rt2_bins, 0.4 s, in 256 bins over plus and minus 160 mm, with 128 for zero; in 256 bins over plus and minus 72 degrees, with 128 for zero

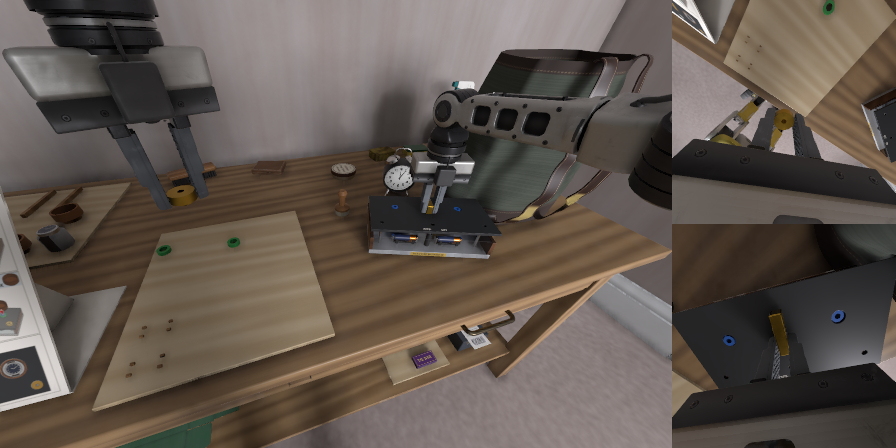R 587 -215 869, 0 -1 -100, -7 -100 1, 14. L 345 164 1051, 0 1 -100, 64 -77 -1, 26. Base. Head 0 38. Camera 127 0 1177, 79 0 -61, 0 -100 0

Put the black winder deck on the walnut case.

0 128 127 124 128 128 128 254 128 128 128 128 128 128 255 128 128 128 128 128
